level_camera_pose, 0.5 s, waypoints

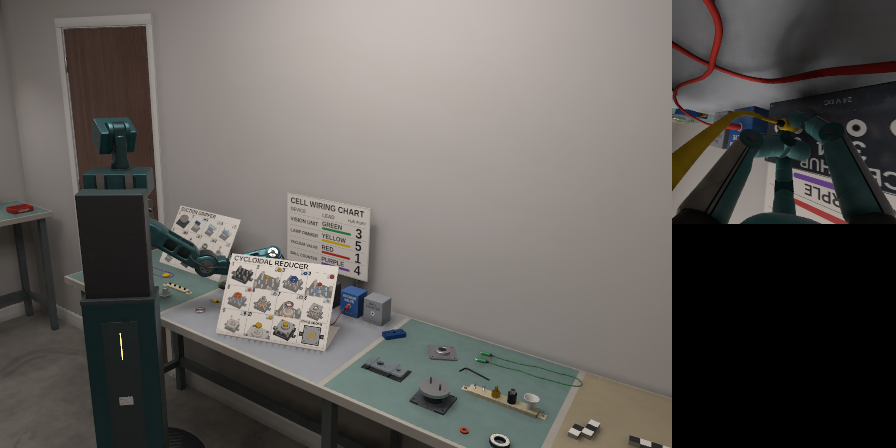R -65 894 2015, 75 64 18, 5 -32 94, 16, tips 0 22 125, 14 8 156, -10 6 153. Base. Camera 1805, 1 28 96, 100 -3 0
R484723754575564518505468594016t500500500i500500500m500500500 B500500500

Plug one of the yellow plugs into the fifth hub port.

R484723755575564518504467594001i487492494m512494493
